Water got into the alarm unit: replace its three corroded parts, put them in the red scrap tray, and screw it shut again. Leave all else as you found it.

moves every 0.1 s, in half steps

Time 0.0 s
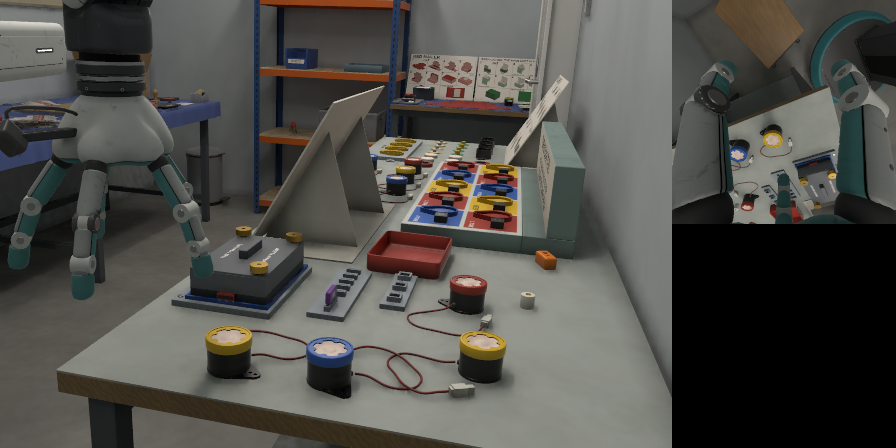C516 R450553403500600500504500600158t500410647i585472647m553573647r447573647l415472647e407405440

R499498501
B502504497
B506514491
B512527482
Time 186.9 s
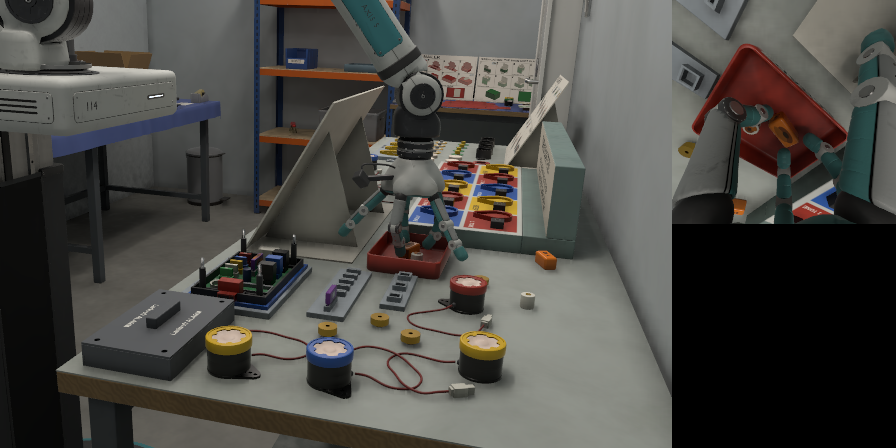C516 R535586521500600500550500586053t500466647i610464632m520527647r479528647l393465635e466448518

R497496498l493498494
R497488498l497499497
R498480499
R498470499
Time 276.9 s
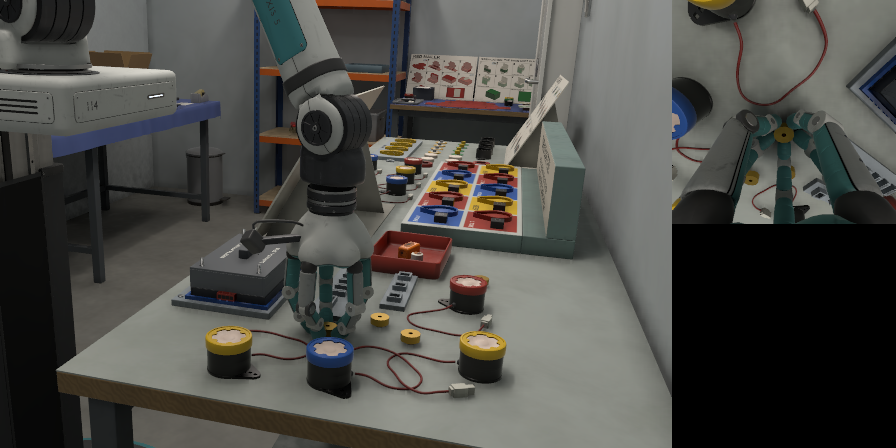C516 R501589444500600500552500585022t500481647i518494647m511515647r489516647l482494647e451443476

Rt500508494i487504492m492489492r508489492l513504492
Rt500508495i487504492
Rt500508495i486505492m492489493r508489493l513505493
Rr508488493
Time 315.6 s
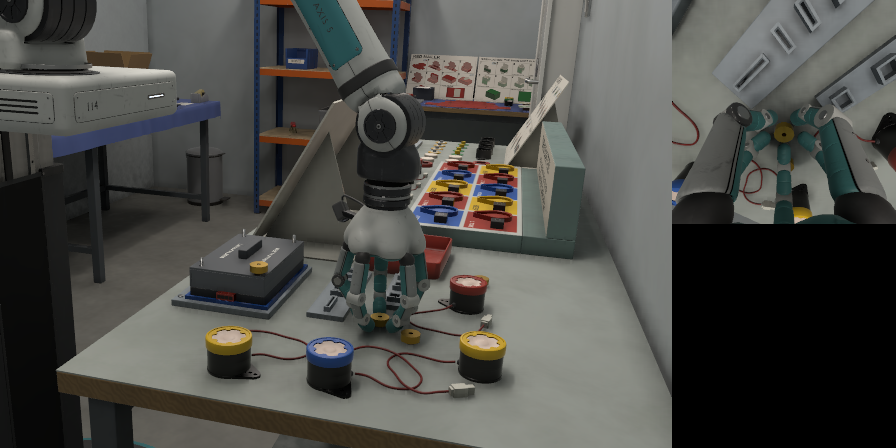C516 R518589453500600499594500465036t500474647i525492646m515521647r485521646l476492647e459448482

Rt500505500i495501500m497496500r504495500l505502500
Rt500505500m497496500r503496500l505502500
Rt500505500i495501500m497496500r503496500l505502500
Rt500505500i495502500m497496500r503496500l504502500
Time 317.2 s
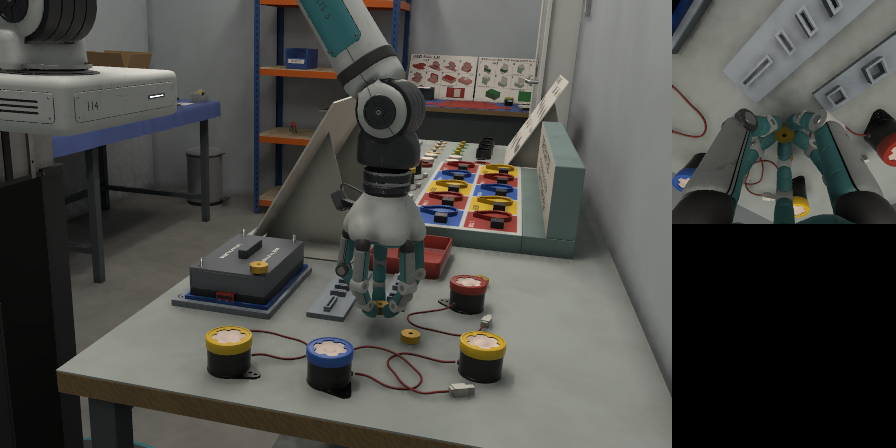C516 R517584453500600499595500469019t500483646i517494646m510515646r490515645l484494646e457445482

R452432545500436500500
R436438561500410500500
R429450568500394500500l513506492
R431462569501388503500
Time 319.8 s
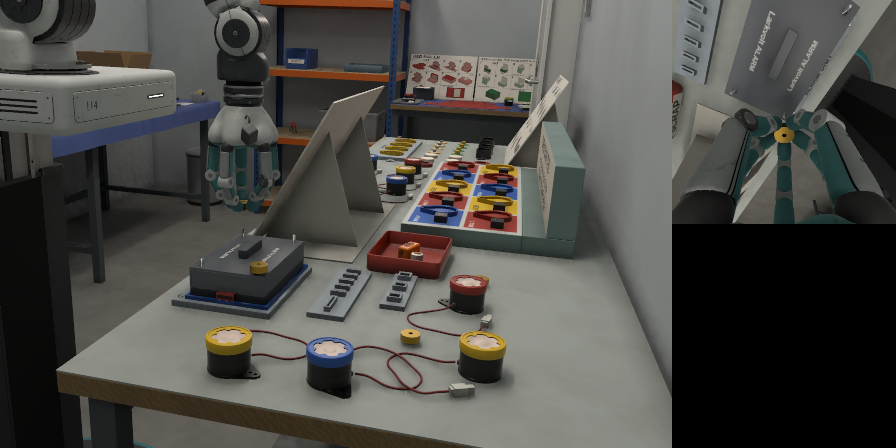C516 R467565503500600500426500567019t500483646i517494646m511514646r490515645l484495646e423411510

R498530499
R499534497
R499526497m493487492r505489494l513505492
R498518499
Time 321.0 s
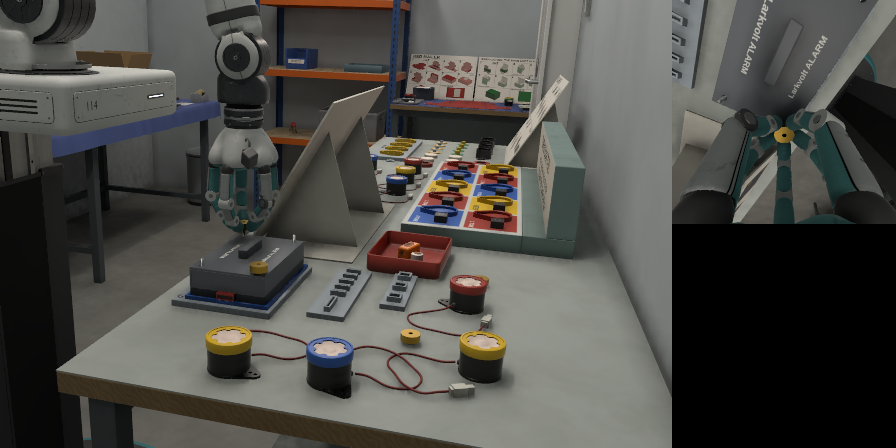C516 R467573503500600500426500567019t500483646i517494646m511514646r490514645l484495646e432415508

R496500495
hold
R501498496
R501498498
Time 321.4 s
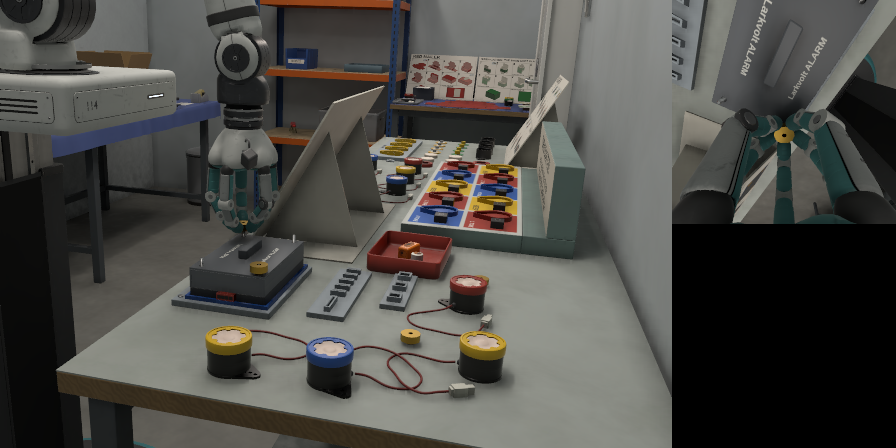C516 R467573502500600500426500567019t500483646i517494646m511514646r490514645l484495646e432415508

R503500499
R500500500
R496502499
hold
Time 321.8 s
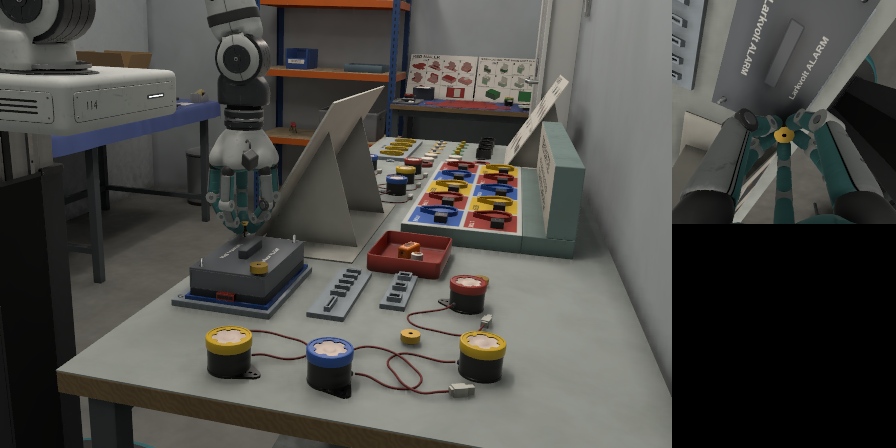C516 R467574503500600500426500567019t500483646i517494646m511514646r490514645l484494646e432415508

hold
hold
R497504501
R497508501
R497506501500504500500i488505493m492488492l513505493
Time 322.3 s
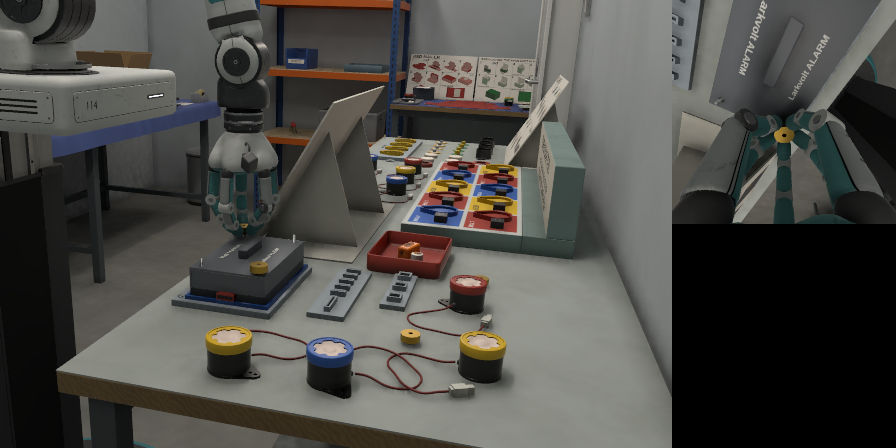C516 R467575503500600500426500567019t500483646i517494646m511514646r490514645l484494646e434416508

R498500499500514500500
R498500499500548500500
R498500499501584498500
R497500501501602498500
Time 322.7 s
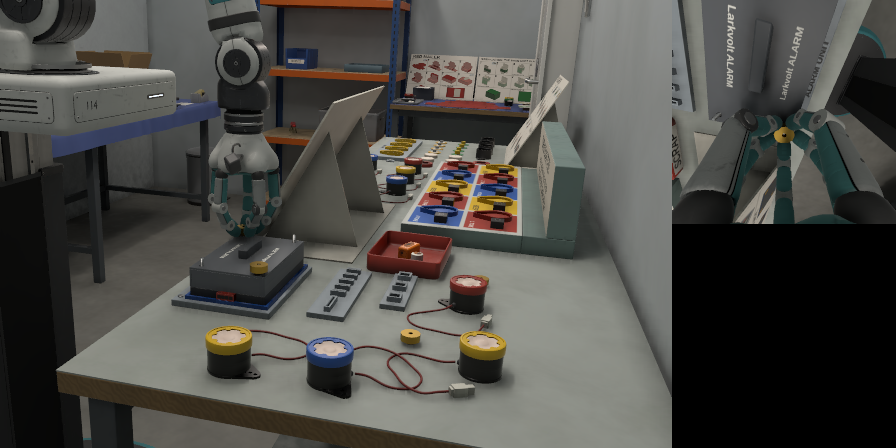C516 R467575503500600500452500588019t500483646i517494646m511514646r490514645l484494646e434416508

R497500501500606500500
R498500499500606500500
R498500499500606500500
R498500499500606500500
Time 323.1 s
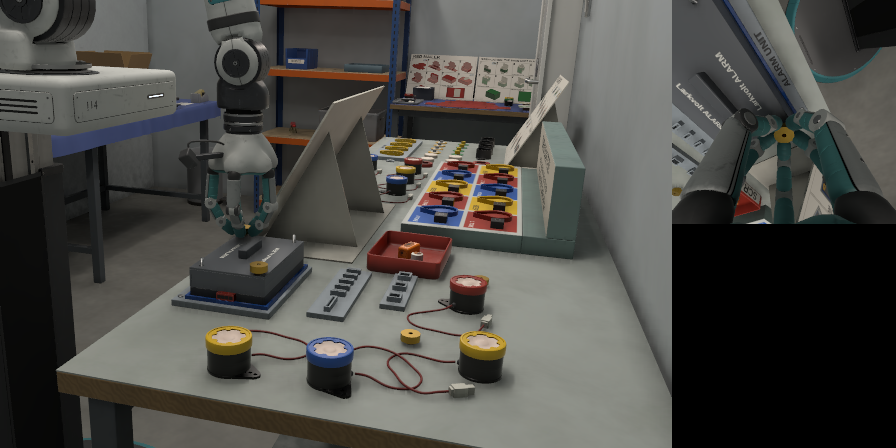C516 R467575503500600500527500596019t500482646i517494645m511514646r490514645l483494646e434416508

R498500499500606500500
R497500501501606498500
R497500501501606498500
R498500499500608500500
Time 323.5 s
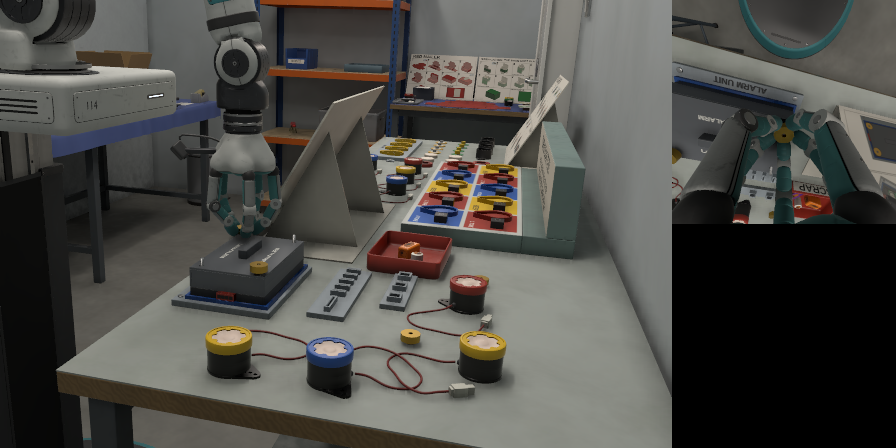C516 R467575503500600500587500549019t500482646i517494645m511514646r490514645l483494646e434416508

R498500499500608500500
R498500499501606498500
R498500499501606498500
R498500499501606498500
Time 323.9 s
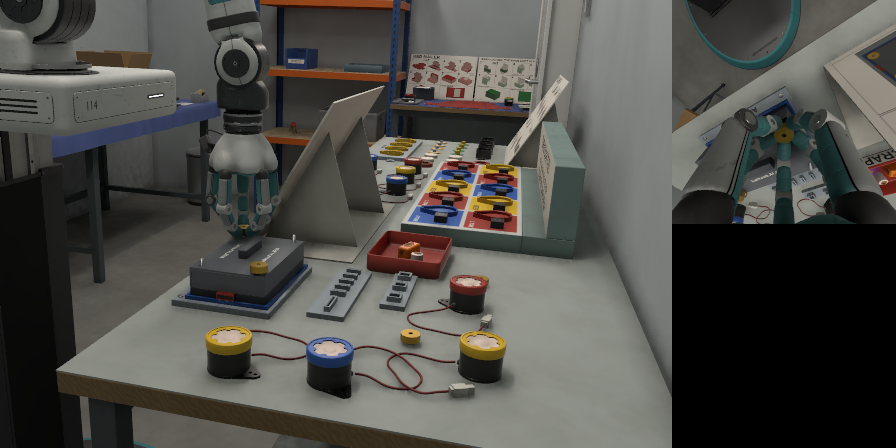C516 R467575503500600499596500474019t500482646i517494645m511514646r490514645l483494646e434416508

R498500499500606500500
R498498499500606500500
R498500499501606498500
R498500499501606498500
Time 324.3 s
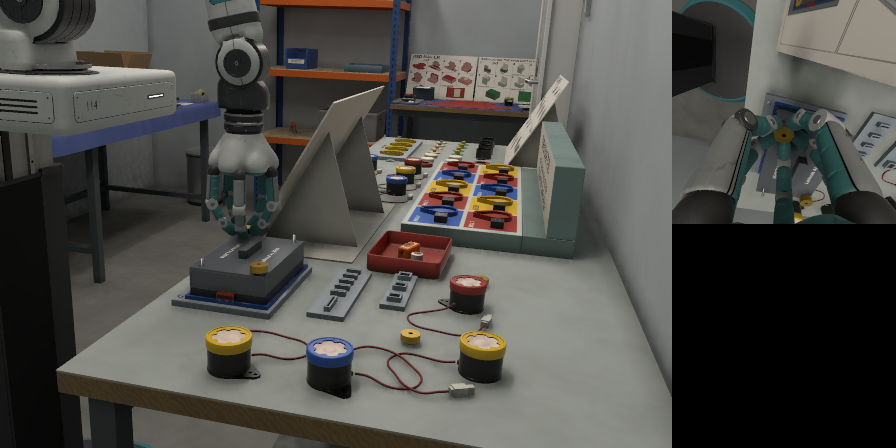C516 R467575503500600499550500413019t500482646i517494645m511514646r489514645l483494646e434416508

R498498499501600498500t500507497i491503496m494492495r505492496l511504495
R498500499500566500500t500502499i497501499m498497499r502497499l504501499
R498500499500530500500t500499500i501500500m501500500r499500500l499500500
Rr499500500
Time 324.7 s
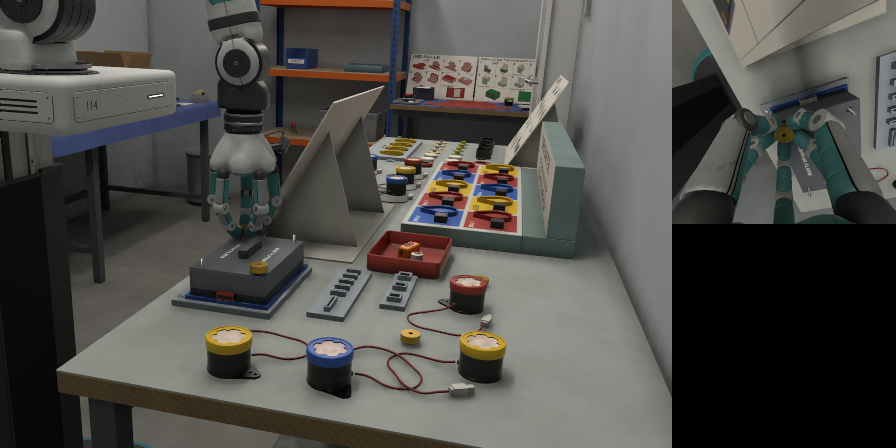C516 R467575503500600500502500400021t500481646i518493646m511515646r489515646l482494647e434416508

Rm500500499r499500499l499500499
Rt500499499i501500499m500501499r499501499
Rt500498500i502500500m501502500r498502500l498499500
R497498501500492500500t500497500i503499500l498499500
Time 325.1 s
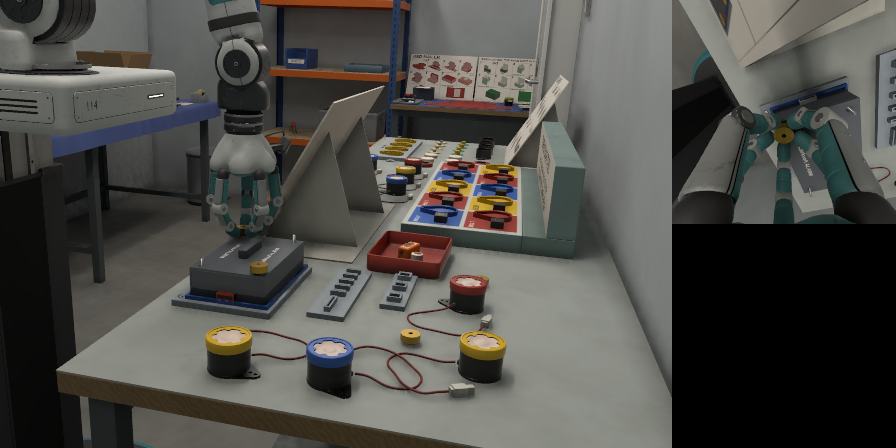C516 R467575503500600500502500400025t500479646i520493645m512516646r488517645l480494646e434416508

R498498499500456500500t500499500i501500500r499501500
R497498498500416500500t500499500i501500500m501501500r500501500l498499500
R497498498500396500500t500499501i501500501m501502501r500501501
R498498499500394500500r499501501
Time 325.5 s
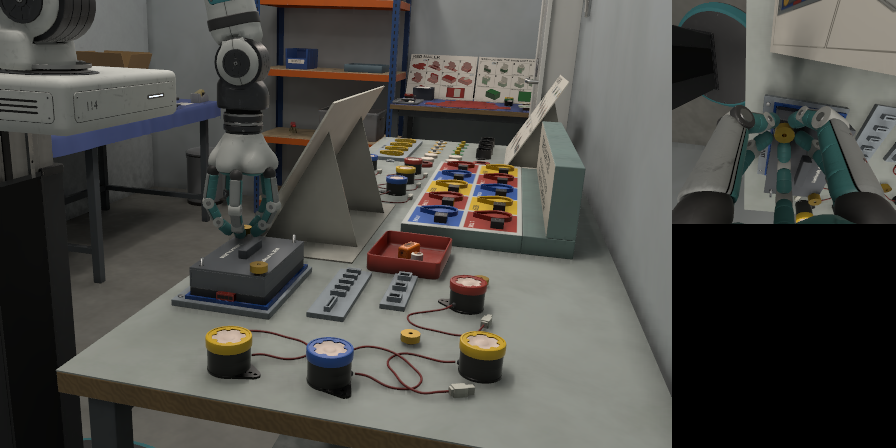C516 R466575503500600499559500419029t500478646i521493646m513518646r487518646l479493646e434416508

R498498499500394500500t500499501i501500501
R498500499500392500500t500499500
R497498498500392500500
R498498499500392500500
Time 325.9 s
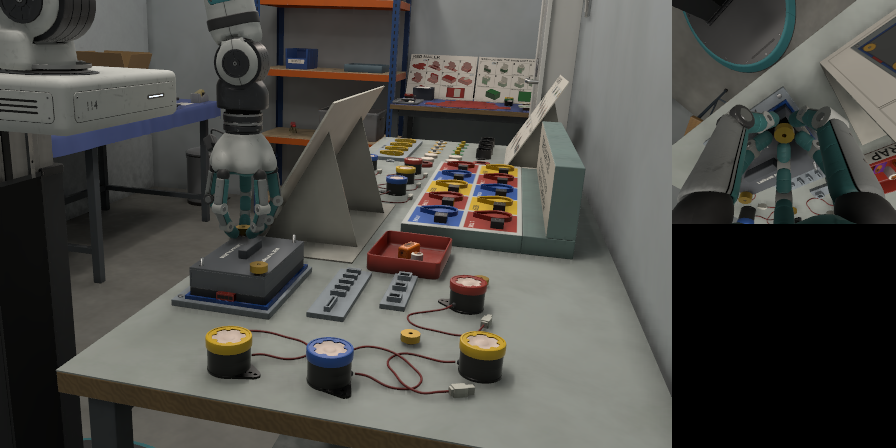C516 R466575503500600500599500484030t500477647i522493647m513518647r486518646l478493646e434416508

R498498499500392500500
R498498499500392500500
R497498498500392500500
R497498498500392500500
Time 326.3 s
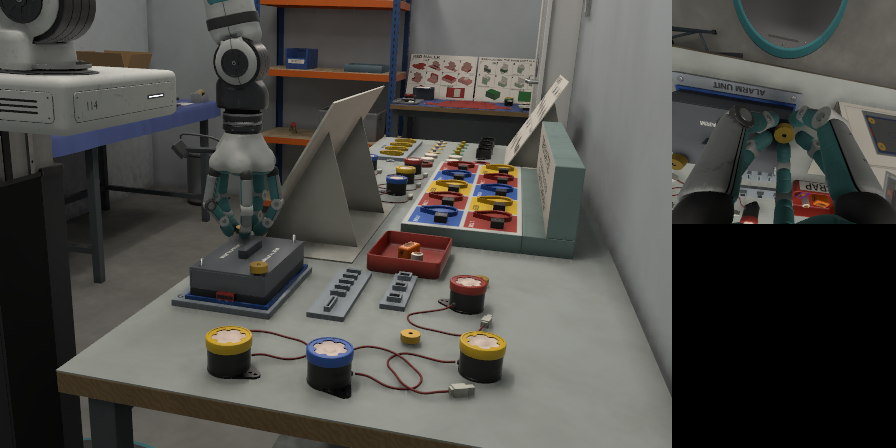C516 R466575503500600500580500560030t500476647i522493647m513518647r486518646l478493646e434416508

R498500499499392502500
R498498499499392502500
R498498499500392500500
R497498498500392500500
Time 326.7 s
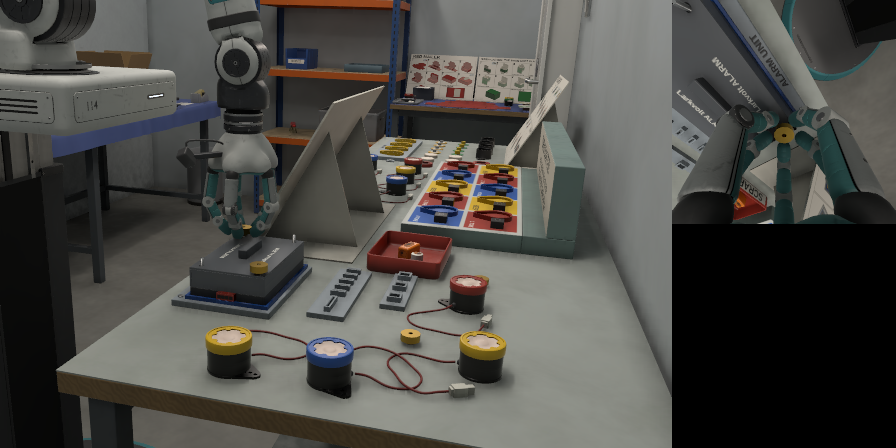C516 R466575503500600500514500599030t500476647i522493647m513518647r486518646l478493646e434416508

R496500499500392500500
R497498501500392500500t500502500i498501500m499498500r501499500l501501500
R498498499500394500500t500505500i495502500m497496500r503497500l504502500
R498498499500400500500t500505500m497496500r503496500
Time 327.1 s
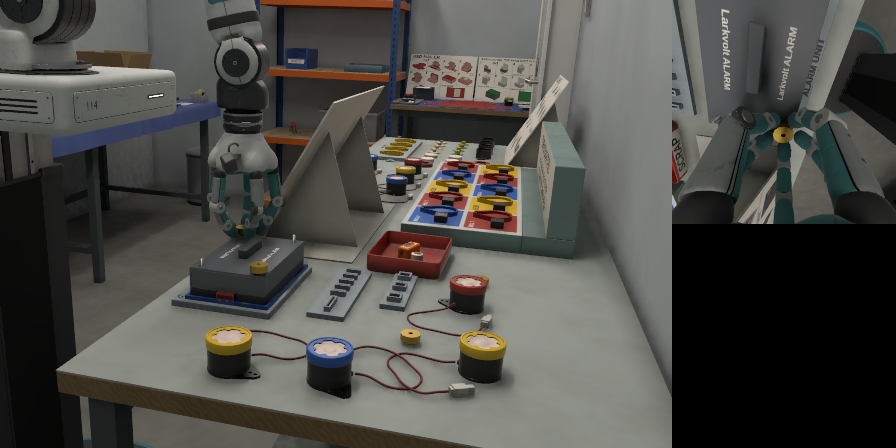C516 R466575503500600500440500580025t500480647i519494647m512516647r488517647l480494647e434416508

R498498499500440500500t500505500i496501500m497497500r503496500l504501500
R498498499500490500500t500502499i496501498m498497498r502498498l503501498
R498500499501544498500t500506496i491502495m495492495r505494495l508503495
R497500498501584498500t500509494i486504492m492488491r508489492l513504492
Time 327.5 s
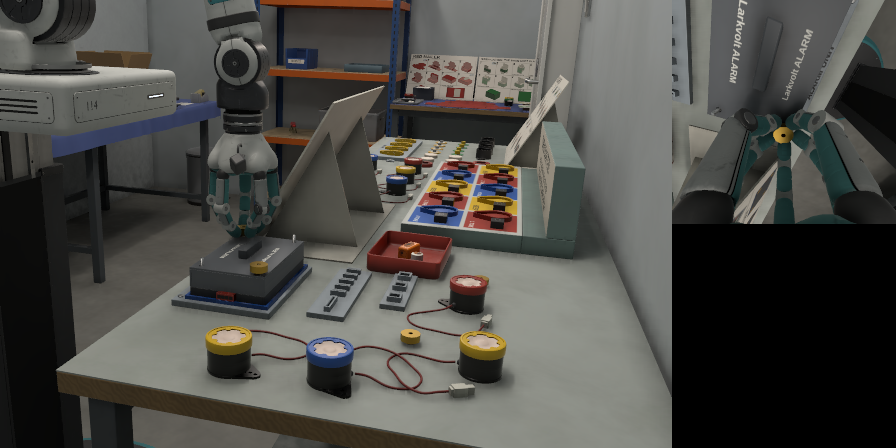C516 R466575503500600500443500582020t500482646i516494646m511514646r490515646l482495646e434416508

R497498498500602500500t500509495i487505492m491488492l513503493
R498496499500606500500
R498496499500606500500m492489493l513502493
R498498499500606500500
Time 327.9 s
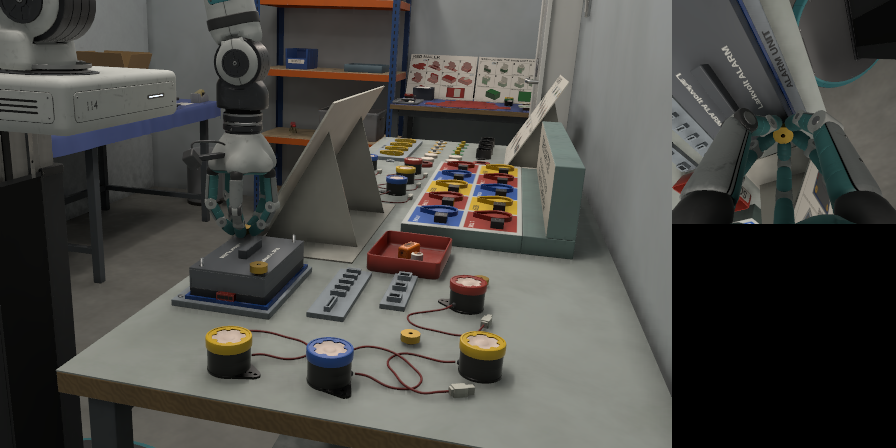C516 R466575503500600500517500598019t500482646i516494646m510514646r490515645l482495645e434416508

R498498499500608500500i489505493
R498498499501608498500
R498496499501606498500
R497496498500606500500
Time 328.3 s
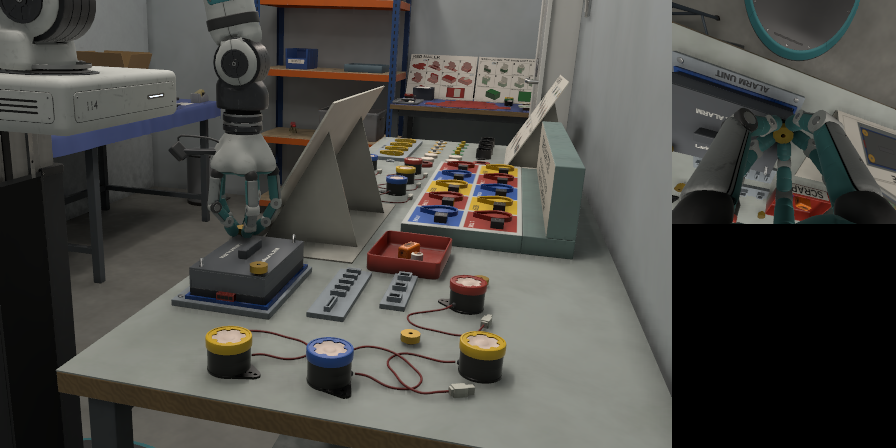C516 R466575503500600500582500557019t500482646i516494645m510514646r490515645l482495645e434416508

R497496498500606500500
R498498499500606500500
R498498499500606500500
R498498499500606500500
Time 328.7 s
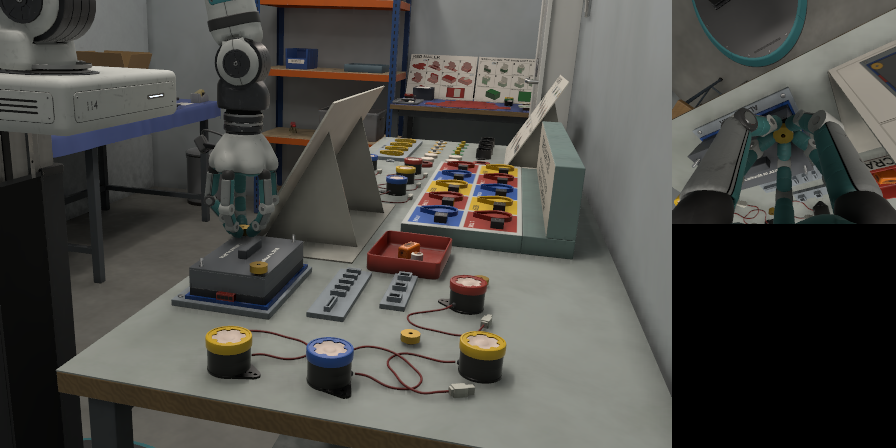C516 R466575503500600500599500483019t500482646i516494645m510514646r490515645l482495645e434416508

R497496498501606498500i489506493r506489493l514501493
R497496498501606498500
R496498499500606500500
R497498501500606500500
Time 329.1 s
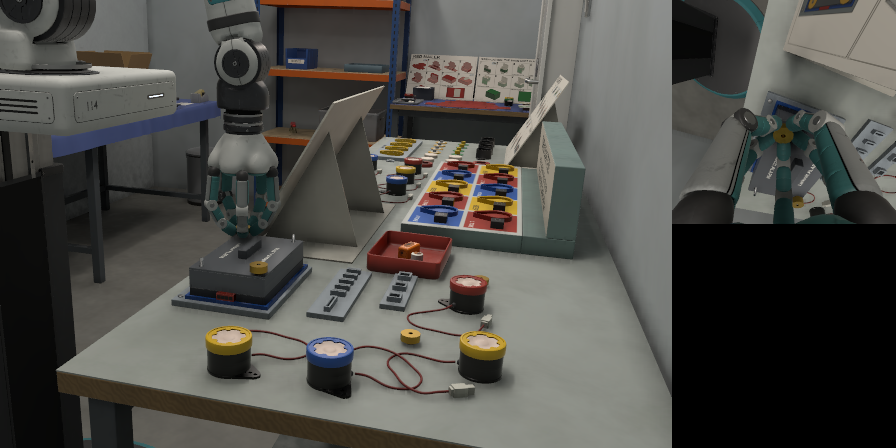C516 R467575503500600500559500419019t500482646i516495645m510514646r489514645l482494645e434416508

R496498499500606500500
R496496499500600500500t500507496i491504495m494492494r505492495l510502495
R496496499500568500500t500502499i497501499m498497499r502497499l503501499
R496496499500530500500t500499500i500500499m501500500r499500500l499500500
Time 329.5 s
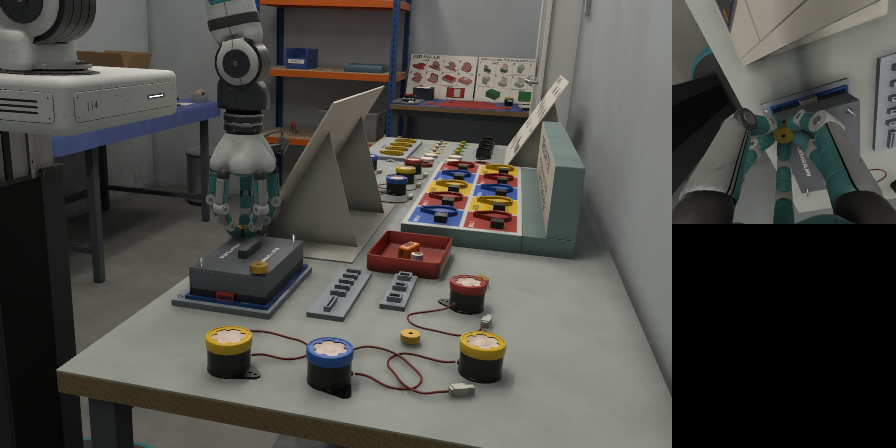C516 R466575503500600500503500400021t500481646i517495646m511515646r489515646l482494646e434416508

Ri501500500r499500500
Rm500500499r499500499
R498498499t500499499i500500499m499501499r499501499l499499499
Rt500498500i501500499m500501499r499502500l498499500
R498498499501494498500t500498500m500501499
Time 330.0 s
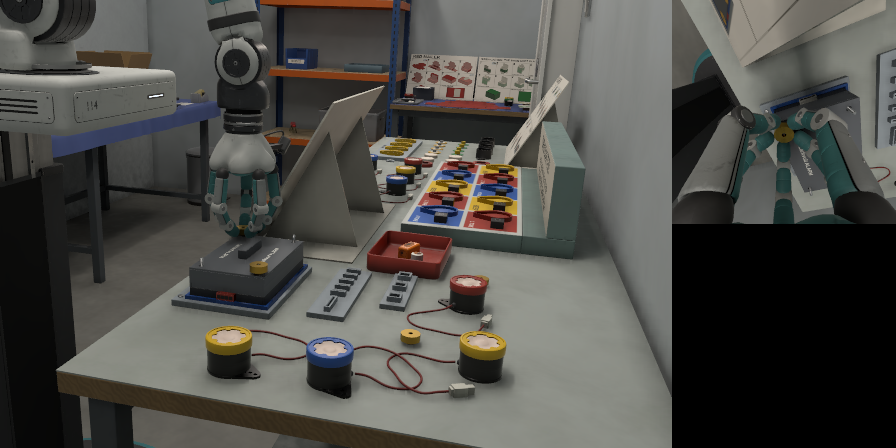C516 R466575503500600500503500400025t500479646i519494645m512516646r488516645l480493645e434416508

R498498499499460497500r500501500
R498498499499424497500l501500500
R498498499500404500500i501499500m501501500l500500501
R498498499500396500500t500499501i502499501m501502501r499501501l499500501
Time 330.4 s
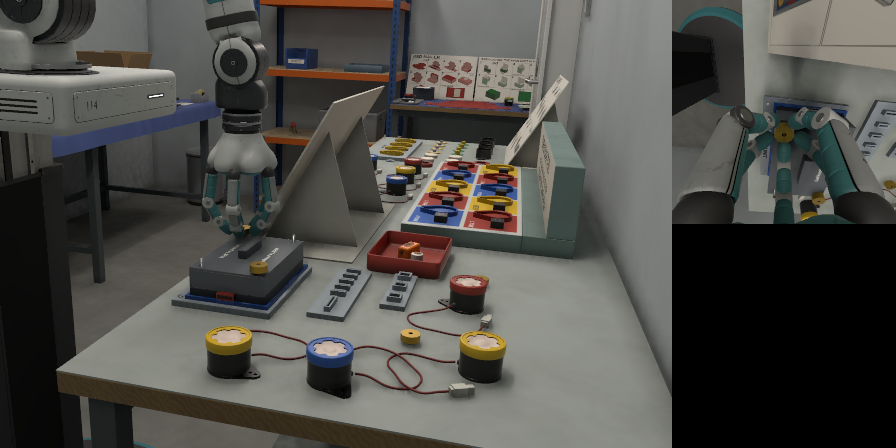C516 R466575503500600500555500417027t500478646i520494645m512517646r488517645l480493646e433416508

R498500499500392500500m501502501
R498500499500392500500t500499501i502499501m501501501r499502501l499500500
R498498499498392499500t500499500l499499500
R498498499498392499500
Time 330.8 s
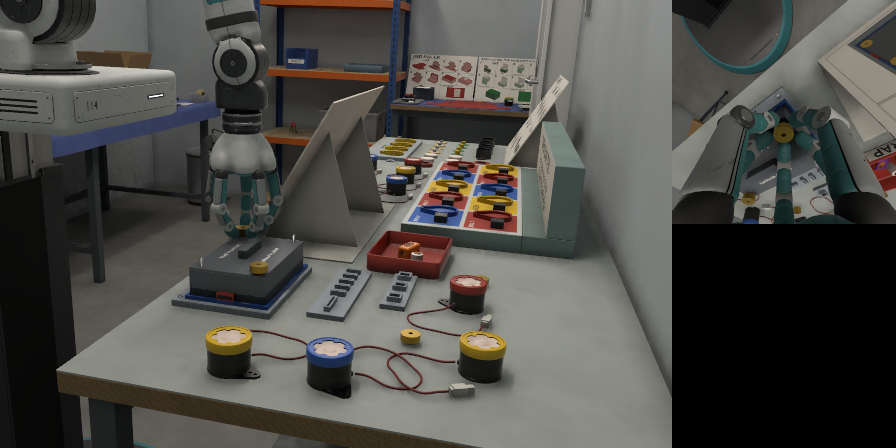C516 R466575503501600500598499481030t500477647i522493646m513519647r487519646l479493646e433416508

R497498498500392500500
R498498499499394502500l499500500
R498498499498392499500
R498498499498392499500
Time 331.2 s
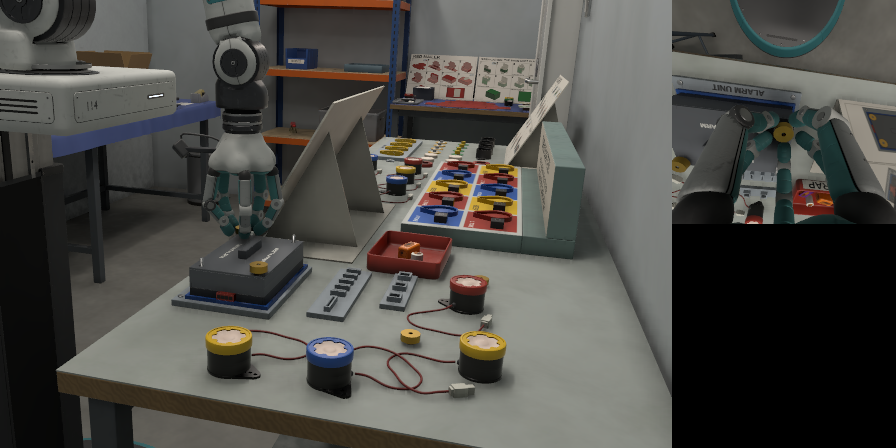C516 R466575503501600500583499556030t500477646i522493646m514519647r487519646l478493646e433416508

R497498498500392500500
R498498499500392500500
R498500499498392499500
R498500499498392499500
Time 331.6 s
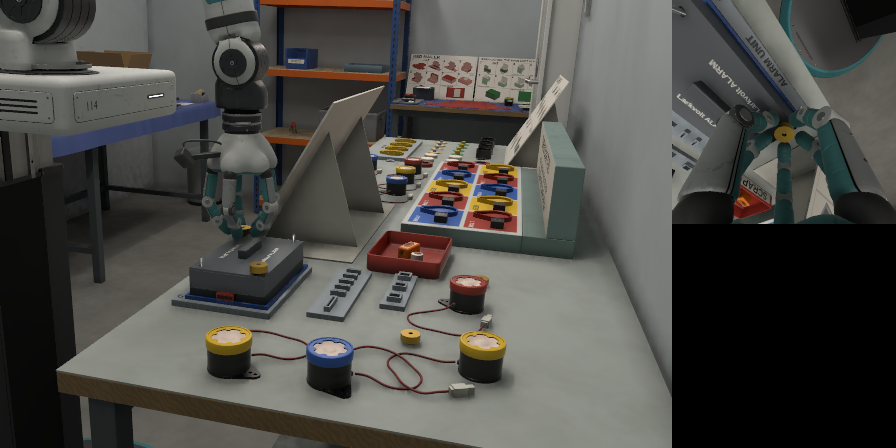C516 R466575503501600500518500598030t500477646i522493646m514519647r487519646l478493646e433416508

R498498499499392502500
R498498499499394502500t500501500m499499500
R498498499498394499500t500504500i496501500m497496500r502497500l504501500
R497500498498396499500t500505500r502496500
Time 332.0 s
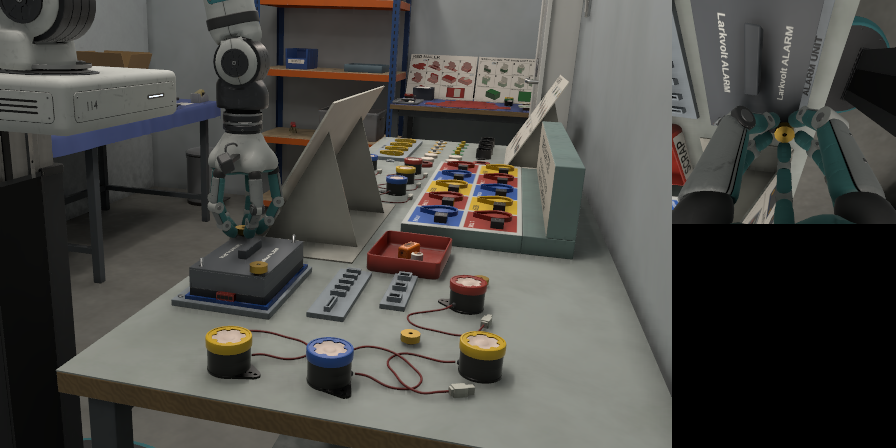C516 R467575503501600500443501582026t500479647i521493647m512517647r487518646l479493646e433416508

R497498498500430500500t500505500i496501500m497496500r502496500l504501500
R498498499500478500500t500501500i499500500m499499499r500499500l501500500
R498498499501534498500t500503498i495502497m496494496r504496497l505502497
R498498499501578498500t500507496i490504494m493490493r507491494l510504494
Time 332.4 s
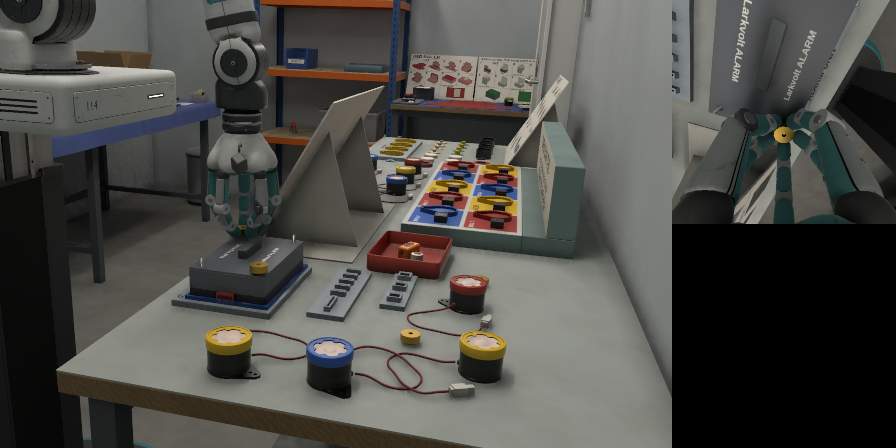C516 R466575502501600500441501581022t500481646i517494646m511515646r489516646l482494646e433416508

R498498499502602501500t500509495i488504493m492489492r508490493l512504493
R498498499502606501500t500509495m491489493r508489493l512503494
R498498499500606500500i489504494
R498498499500606500500m490490493l512502494
